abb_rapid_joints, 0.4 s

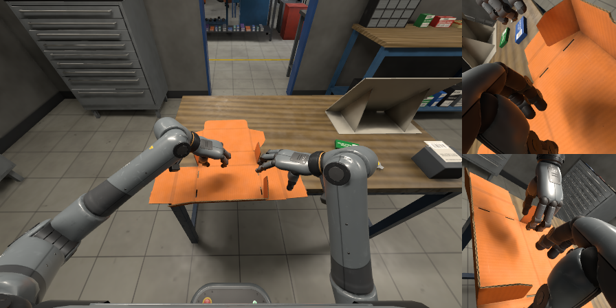R joints -5 7 -4 142 42 -94 -32, 436 -135 933, 18 16 -97, 54 81 23, 92, tips 17 -8 123, 29 101 125, 6 101 125, -17 101 121. L joints 26 40 -34 117 62 -68 -37, 528 61 883, 25 -2 -97, -8 100 -4, 39, tips 17 -19 124, 26 -75 125, 6 -75 124, -13 -41 67. Torso joints 639. Base. Head 0 49. Camera 127 3 1392, 66 0 -75, 0 -100 0
T_ROB_R: MoveAbsJ [-4.7,7.4,-4.2,141.7,41.7,-93.6,-31.8], vmax, fine, tool0;
T_ROB_R: g_MoveTo 92.0;
T_ROB_R: Set_thumb [16.9,-7.7,123.4];
T_ROB_R: Set_index [28.5,100.8,125.0];
T_ROB_R: Set_middle [5.6,100.7,124.5];
T_ROB_R: Set_ring [-17.4,100.6,120.5];
T_ROB_L: MoveAbsJ [26.4,40.4,-33.9,116.9,61.5,-68.1,-36.7], vmax, fine, tool0;
T_ROB_L: g_MoveTo 39.3;
T_ROB_L: Set_thumb [16.5,-18.9,123.6];
T_ROB_L: Set_index [26.1,-74.7,124.6];
T_ROB_L: Set_middle [5.6,-74.7,124.3];
T_ROB_L: Set_ring [-13.1,-40.5,66.6];
Set_torso [639.2];
Set_base [0.0,0.0,0.0];
Set_head [0.1,48.7];

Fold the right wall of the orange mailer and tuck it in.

T_ROB_R: MoveAbsJ [9.9,14.6,-13.1,130.2,46.1,-92.2,-35.6], vmax, fine, tool0;
T_ROB_R: g_MoveTo 91.9;
T_ROB_R: Set_thumb [17.1,-7.6,123.5];
T_ROB_R: Set_index [28.7,100.8,125.0];
T_ROB_R: Set_middle [5.6,100.9,124.5];
T_ROB_R: Set_ring [-17.1,100.8,120.5];
T_ROB_L: MoveAbsJ [40.9,39.3,-32.1,98.3,76.0,-81.7,-40.3], vmax, fine, tool0;
T_ROB_L: g_MoveTo 39.6;
T_ROB_L: Set_thumb [16.6,-18.5,123.7];
T_ROB_L: Set_index [26.2,-74.9,124.6];
T_ROB_L: Set_middle [5.6,-74.9,124.3];
T_ROB_L: Set_ring [-13.2,-40.5,66.7];
Set_torso [638.3];
